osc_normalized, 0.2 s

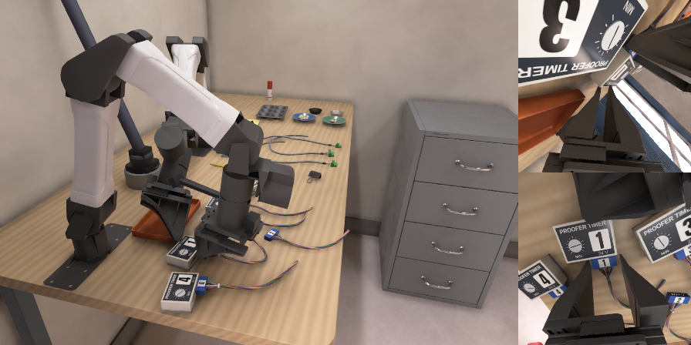R 287 -250 27, -17 1 -99, 12 99 -1, 43. L 223 -239 30, 7 -80 -60, 45 -51 73, 12. Camera 526 -765 478, -22 86 -45, 97 25 1

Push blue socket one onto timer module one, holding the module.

[-0.008, 0.004, 0.000, 0.000, 0.000, 0.000, -0.31, 0.000, 0.000, 0.000, 0.000, 0.000, 0.000, 0.70]
